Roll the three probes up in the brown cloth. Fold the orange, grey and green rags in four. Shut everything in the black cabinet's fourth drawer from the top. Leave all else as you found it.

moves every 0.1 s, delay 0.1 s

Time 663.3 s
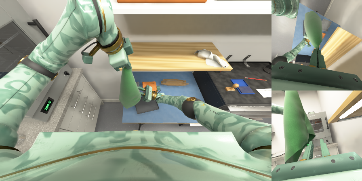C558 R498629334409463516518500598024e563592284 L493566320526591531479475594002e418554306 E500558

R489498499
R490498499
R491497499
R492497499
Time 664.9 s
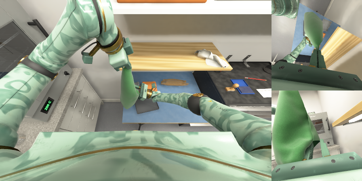C558 R488622334409463516518500598024e569589287 L493566320527591531479475594002e418554306 E500558

R501494506
R501494505e499494505
R502495504e499495505
R501496503
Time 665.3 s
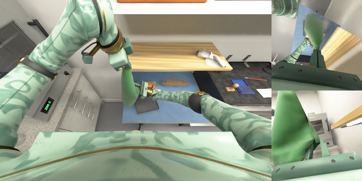C558 R489619337409463516518500598024e570587289 L493566320526591531479475594002e418554306 E500558

hold
hold
R500499500
hold
hold
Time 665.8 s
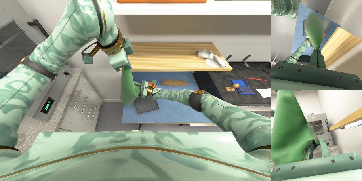C558 R489618338409463516518500598024e570586290 L493566320526591531479475594002e418555305 E500558

hold
hold
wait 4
R501499499
R501498499
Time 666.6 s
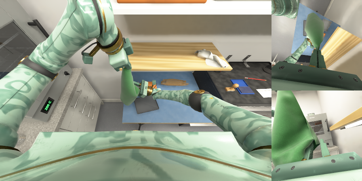C558 R489618338409463516518500598024e570586290 L493566320526591531479475594002e418555305 E500558

R502496500
R502495500
R502495499499499501500
R502495499
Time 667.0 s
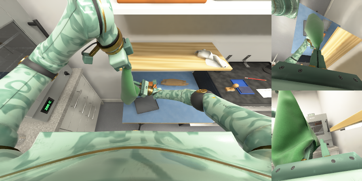C558 R490617337409463516518500598024e572585290 L493566320526591531479475594002e418555305 E500558

R502496499500500500500
R502497499
hold
hold
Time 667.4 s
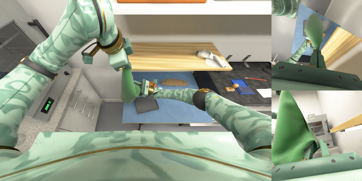C558 R491615337409462516517500598024e574585290 L493566320526591531479475594002e418555305 E500558

hold
hold
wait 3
R500499500500500500495
hold
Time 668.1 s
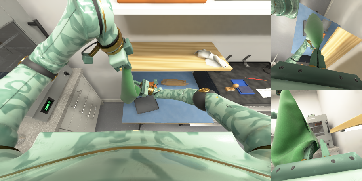C558 R491616337409462516517500598024e574585290 L493566320526591531479475594002e418555305 E500558

hold
R500500499
R500500499500500500494
hold
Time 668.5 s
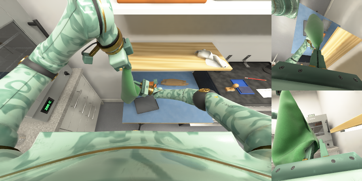C558 R491615337409462516517500598012e574585290 L493566320526591531479475594002e418555305 E500558

R500500500500500500494
R500500500500500500494
R500499499500500500495
R500499499
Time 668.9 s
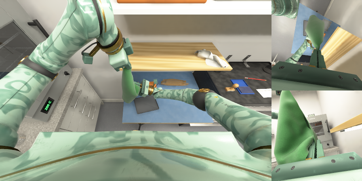C558 R491616337409462516517500598003e574585290 L493566320526591531479475594002e418555305 E500558

hold
R500500500
hold
hold
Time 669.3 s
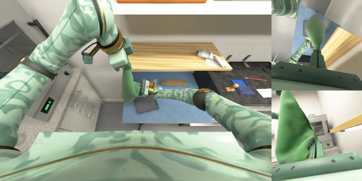C558 R491615337409462516517500598003e574585290 L493566320526591531479475594002e418555305 E500558

hold
hold
hold
hold
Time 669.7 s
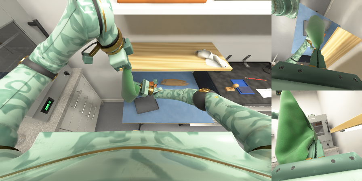C558 R491616337409462516517500598003e574585290 L493566320526591531479475594002e418555305 E500558

hold
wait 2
Re502505496
Re503511490
R500499499e503514486
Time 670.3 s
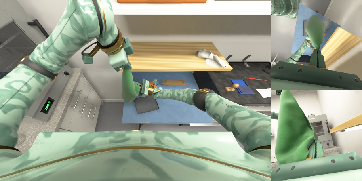C558 R491615337409462516517500598003e574585290 L493566320526591531479475594002e418555305 E500558

Re501514485
Re499515485
Re498515485
R500499500e496514485
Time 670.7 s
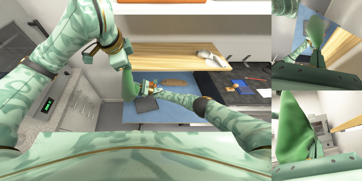C558 R491616337409462516517500598003e575591283 L493566321526591531479475594002e418555306 E500558

Re494513485
Re492512486
Re491512486
Re490512487
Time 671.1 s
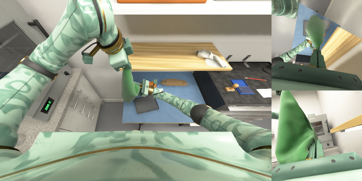C558 R491616337409463516517500598003e573597277 L493566320526591531479475594002e418555306 E500558

Re488511487
R500499500e486509488
Re484508488
R501500499e490507489 L500501499
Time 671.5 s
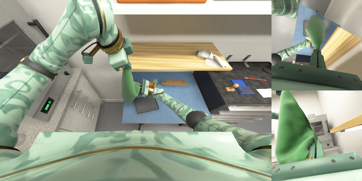C558 R491615337409462516517500598003e568601271 L493566320526591531479475594002e418555305 E500558

R505499499500500498500e502506491 L500503500501499499500
R511498498500501495500e515504490 L500507500501498497500
R517497497499501493500e524503487 L500510501502497495500
R521496496499501492500 L500512501503496495500
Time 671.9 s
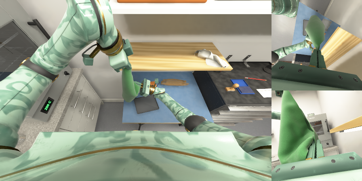C558 R493615337408466517518500598003e568603267 L493567321528591532477474594002e418557305 E500558

R521496496499501492500 L500513501503496495500
R520496496499501492500 L500512502503496495500
R520496496498501492500 L500513502502496494500
R520497496498501491500 L500513502502496493500
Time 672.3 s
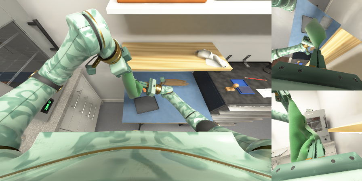C558 R502614336404478519520500598003e580603262 L493573321533587537470473591002e417568300 E500558

R520497496498502491500 L501513501502496492500
R519497496498502490500 L501512501501497491500
R519497496497502489500 L501512502500498489500
R518497496497502488500 L501513503499498489500e505534470
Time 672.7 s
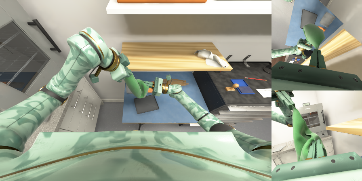C558 R510612334403492522522500597003e592601257 L493578322541582540462475589002e417580292 E500558

R519497496497502488500 L502513503499497488500
R519497496497503488500 L502512502499497488500
R519497496497503487500 L501512503500498488500
R518497495497502487500 L501512503500498488500
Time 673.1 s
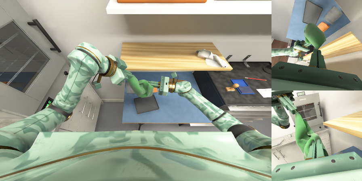C558 R518611332404511526526501596003e605594255 L494584323553575540456484588002e419593279 E500558

R517497495497502488500 L501513503499498488500
R517498496497502488500 L502512503499498488500
R517498496496502487500 L502513503499498488500e506515470
R516498496496502487500 L502513503498498488500e507514471
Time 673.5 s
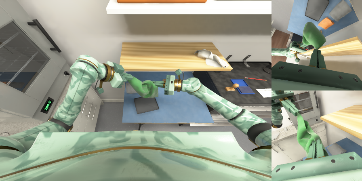C558 R526610331409529529530500595003e616584256 L495589325565565540452494587002e419601266 E500558

R516498496496502488500 L502513503497498488500
R515498495495502488500 L503513503496499487500
R514498495495502488500 L504513502496499487500e494504482
R514498495496502488500 L506513502497499487500e468491496
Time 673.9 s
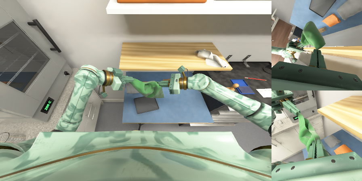C558 R532609329417547529533500594003e623573257 L496595326574554539450506586002e421606256 E500558

R514499495496502487500 L507512502497500487500e443474513
R512499496496502488500 L504512502497500488500e441465521
R509499497496502491500 L501510502497500491500e455466521
R506499498498501495500 L500507501498500494500e473476515
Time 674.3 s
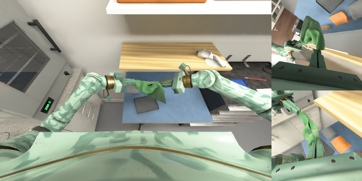C558 R538609327428563529536500593003e627566259 L499600327583542538451520585002e403598259 E500558

R504499499499500498500 Le487488507
R501500499 L500501499
hold
hold
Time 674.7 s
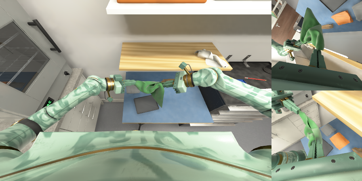C558 R540609326431567528537500593003e627565259 L499602328585538537452524585002e396592262 E500558

hold
hold
hold
hold
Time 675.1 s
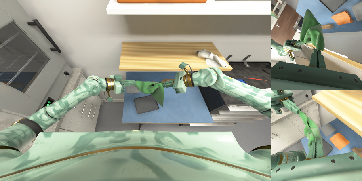C558 R540609326431567528537500593003e627565259 L499603328585538537452524585002e396592262 E500558

R500499500500501499500
hold
R500500499500500500500
R500500499
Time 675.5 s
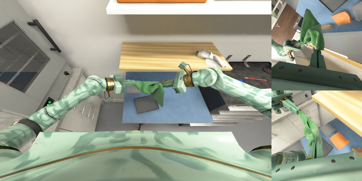C558 R540609327432567528538500593003e627565259 L499603328585538537452524585002e396592262 E500558

hold
hold
hold
hold
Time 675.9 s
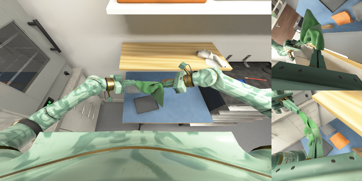C558 R540609326431567528538500593003e627565259 L499603328585538537452524585002e396592262 E500558

hold
hold
hold
hold
R500499500502499498500
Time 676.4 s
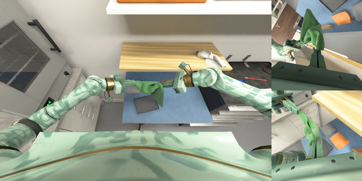C558 R540609326431567528538500593003e627565259 L499603328585538537452524585002e396592262 E500558

R499499500504497496500
R498499500505494494500
R498499500507493493500
R498499500508493492500
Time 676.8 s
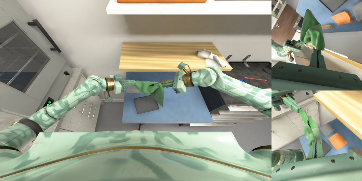C558 R539609327433569528533494594003e627564260 L499603328585538537452523585002e396592263 E500558

R498499500508492491500
R498498500508492491500
R497498501508492491500
R496498501508493492500
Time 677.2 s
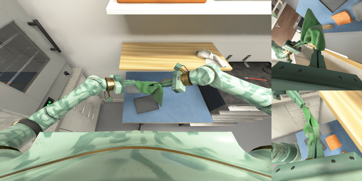C558 R539608327439574529521480596003e626564263 L499603328585538537452524585002e396592263 E500558

R496498500508492492500
R497498500508492492500
R497498501507493491500
R496498501504497489500
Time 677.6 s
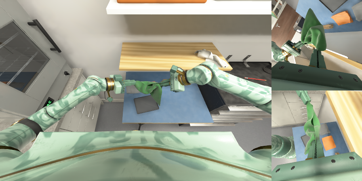C558 R537608327445577531506467594003e625563266 L499603328585538537452524585002e396592262 E500558

R496498500500501488500
R497498500498504487500
R497498501498505487500
R497497500498505487500
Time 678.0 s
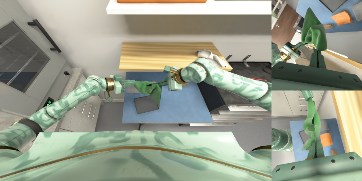C558 R536607327458585532500465594003e621563273 L499603328585538537452524585002e396592262 E500558

R496497500497505487500
R497497500498504489500
R498497500498503492500
R499498500499501496500
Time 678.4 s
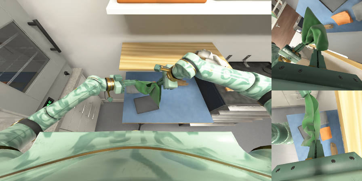C558 R534606328476592532501468595003e614561283 L499603328585538537452524585002e396592262 E500558

R500499500
hold
hold
hold
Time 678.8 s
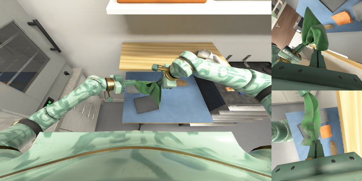C558 R534606328480593531501468595003e612560285 L499603328585538537452524585002e396592263 E500558

hold
R499500500
hold
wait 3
R500500499
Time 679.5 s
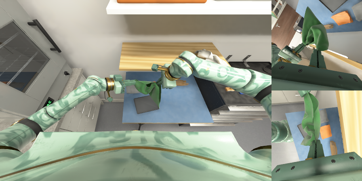C558 R534606328479593531501468595003e612560285 L499603328585538537452524585002e396592262 E500558

hold
L500500500498499497500
L500502499495497494500e496498499
L500504499493496490500e493495499
L500504499491495487500e490491502
L500504500489495485500e488488505
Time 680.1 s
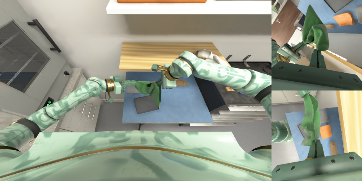C558 R534606328479593531501469595003e612560285 L499603328586533538452533581002e395591262 E500558

L500503499489495485500e488485509
L500501500491495486500e489481514
L500501500493496489500
L499500500501498495500
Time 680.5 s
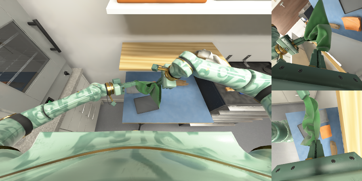C558 R534606328479593531501468595003e612560285 L499605328589520541455554571002e390585266 E500558

L499500500510501503500
L500499499516503507500
L501499499517504508500
L500499499517503508500
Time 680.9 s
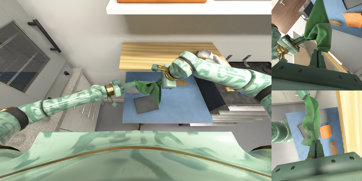C558 R534606328479593531501468595003e612560285 L499605328589516542455546577002e389581269 E500558

L500500500517503508500
L500500499518503508500
L500500499518503508500
L500499500517503508500
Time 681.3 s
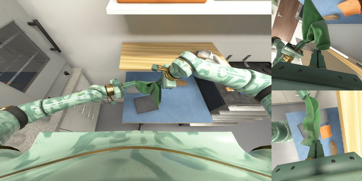C558 R534606328479593531501469595003e612560285 L499605328589516542455520587002e389580270 E500558

L500499500517503508500
L500500500517503508500
L500500499517503508500
L500500499517503508500
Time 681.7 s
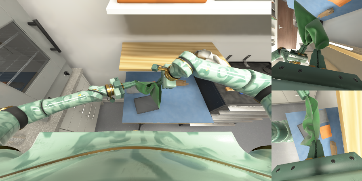C558 R534606328479593531501469595003e612560285 L499605328589516542459491591002e388580270 E500558

L500499499517503508500
L500500500517503508500
L500500500517503508500
L500500500517503508500
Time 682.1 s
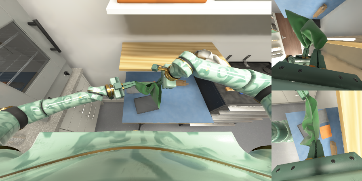C558 R534606328479593531501468595003e612560285 L499605328589516542465464587002e388580270 E500558

L500499499517503508500
L500499499517503508500
L500500500516503508500
L500500500511502506500
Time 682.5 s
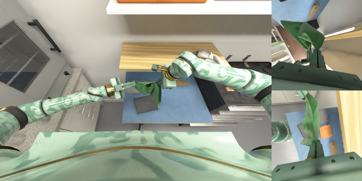C558 R534606328479593531501468595003e612560285 L499605328589516542475440576002e388580270 E500558

hold
L500499500501501500500
hold
L500499500500500500500
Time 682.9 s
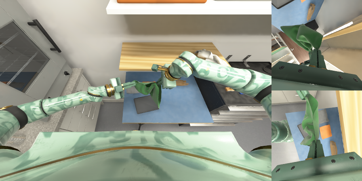C558 R534606328479593531501468595003e612560285 L499605328589516542480431570002e388580270 E500558

hold
hold
L500500499
L500500499502500501500
L500500499509501504500
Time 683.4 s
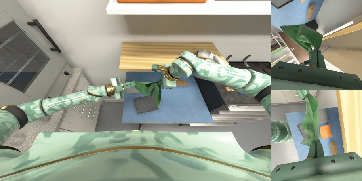C558 R534606328479593531501468595003e612560285 L499605328589516542480432570002e388580270 E500558

L500499500515503507500
L500499500517504508500
L500500500517503508500
L500500500517503508500
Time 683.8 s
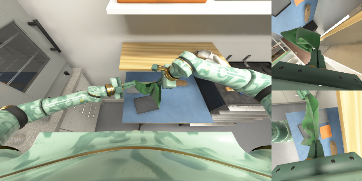C558 R534606328479593531501468595003e612560285 L499605328590516541488419557002e388579270 E500558

L500499499517503508500
L500500499517503508500
L500500499517503508500
L500500500517503508500
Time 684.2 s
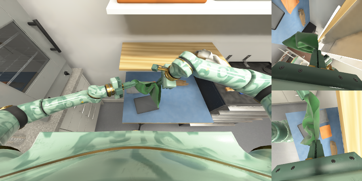C558 R534606328479593531501468595003e612560285 L499605328589516542501406535002e388580270 E500558

L500499500517503508500
L500499500517503508500
L500500499517503508500
L500500499517503508500
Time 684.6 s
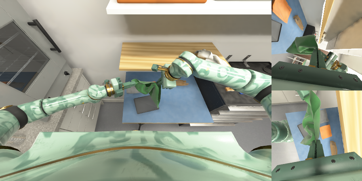C558 R534606328479593531501469595003e612560285 L499605328589516542513401510002e388580270 E500558

L500500500517503508500
L500499500517503508500
L500499500517503508500
L500500499517503508500
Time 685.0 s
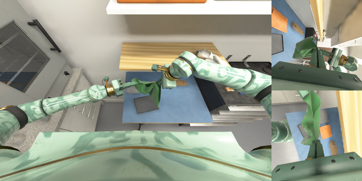C558 R534606328479593531501468595003e612560285 L499605328589516542525404484002e388580270 E500558

L500500499517504508500
L500500500517503508500
L500500500517503508500
L500499500517503508500e498492507
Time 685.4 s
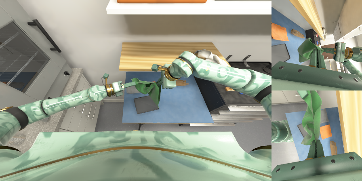C558 R534606328479593531501469595003e612560285 L499605328590516541534415460002e389580270 E500558

L500500499517503508500
L500500500517503508500e500500500
L500500499517503508500
L500499499517503508500
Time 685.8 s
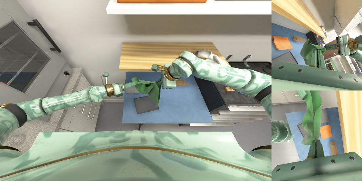C558 R534606328479593531501469595003e612560285 L499605328589516542541433438002e388579271 E500558

L499499500516503508500
L500500500513503506500
L500500500509502504500
hold
